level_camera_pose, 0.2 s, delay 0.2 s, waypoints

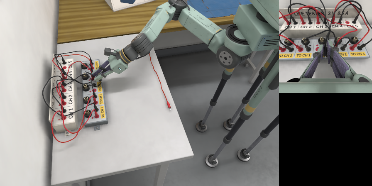R -185 692 631, -79 60 -14, -18 0 98, 10. Base. Camera 772, 0 79 61, 100 0 0
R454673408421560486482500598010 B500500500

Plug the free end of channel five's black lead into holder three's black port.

R444675406420557483480500598008
